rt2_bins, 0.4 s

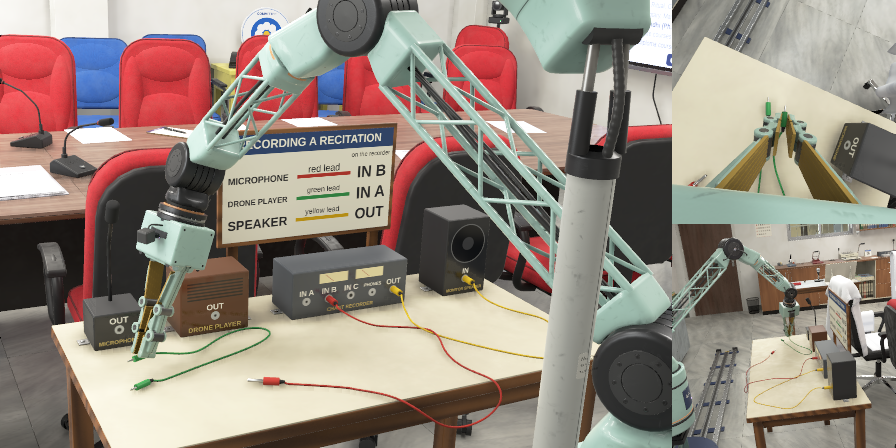R 760 505 64, -10 31 -94, 95 30 0, 10. Base. Camera -739 888 780, 85 -44 -29, -44 -90 5

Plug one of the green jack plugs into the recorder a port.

0 134 81 131 113 123 73 255 128 128 128
